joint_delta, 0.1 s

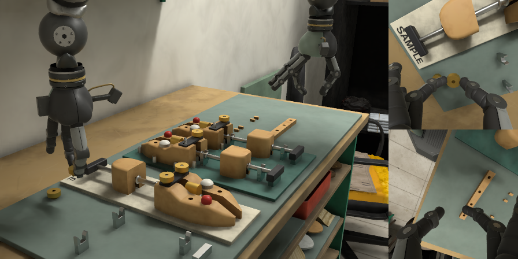R joints 113 61 -121 134 -75 0 129, 379 -282 1037, 0 0 -100, 85 52 0, 31, tips 0 -25 145, 23 102 130, 0 23 146, -23 103 129. L joints 98 35 -118 74 -69 12 103, 622 297 988, 0 0 -100, -89 45 0, 20, tips 0 20 145, 23 -90 139, 0 -18 146, -23 -90 139. Torso joints 850. Base. Camera 52 790 1320, 51 -79 -34, -84 -54 1

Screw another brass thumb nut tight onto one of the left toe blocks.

R497499498498502497498501t500500500i500499500m500500500r500500500 L526490529564464492620485t500490496i500507504m500517494r500502501 T502 B500500500
